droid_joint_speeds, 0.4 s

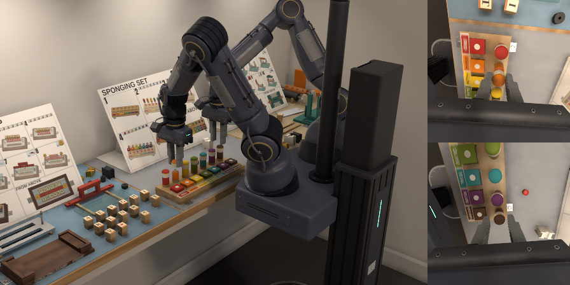R joints -29 42 20 105 -34 55 -20, 349 58 107, 0 0 -100, 100 1 0, 32. L joints 30 15 28 124 -38 47 -66, 349 261 93, 0 -1 -100, 100 1 0, 24. Torso joints 485. Base. Camera -777 1362 840, 61 -69 -40, -75 -66 1

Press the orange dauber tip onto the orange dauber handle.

[0.00, 0.00, 0.00, 0.00, 0.00, 0.00, 0.00, 0.71, -0.03, 0.06, -0.03, 0.02, -0.10, -0.04, 0.08, 1.00, 0.000, 0.000, 0.000, 0.000]
